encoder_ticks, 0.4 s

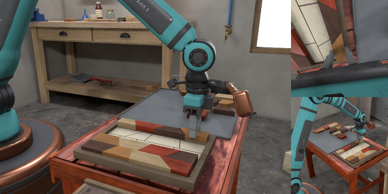R joints -7 27 104 0 49 10, 814 86 601, 0 0 -100, 6 100 0, 34. Camera 939 -603 926, -36 88 -30, 93 38 -1
1974,2353,3227,2049,2611,2159,34

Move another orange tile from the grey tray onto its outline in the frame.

1973,2356,3228,2048,2607,2161,24
